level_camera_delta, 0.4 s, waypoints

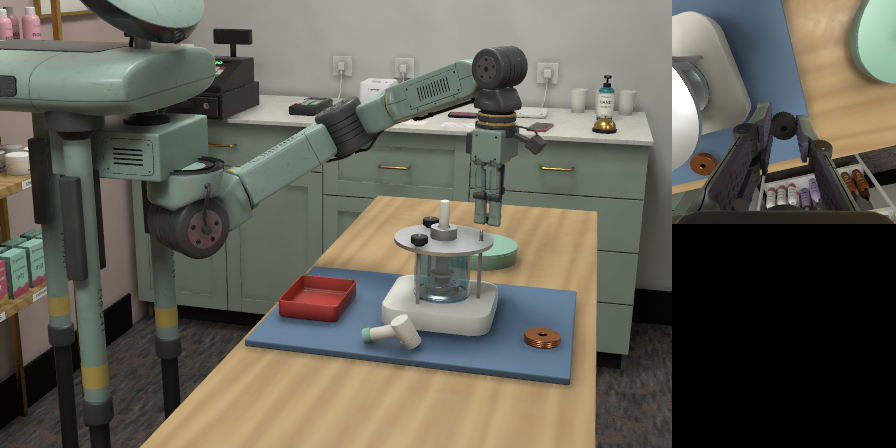R 268 412 1495, 0 100 0, 52 0 85, 23. Base. Camera 564, 0 28 96, 100 0 0

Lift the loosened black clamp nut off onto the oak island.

R516567555500591500491 B500500500
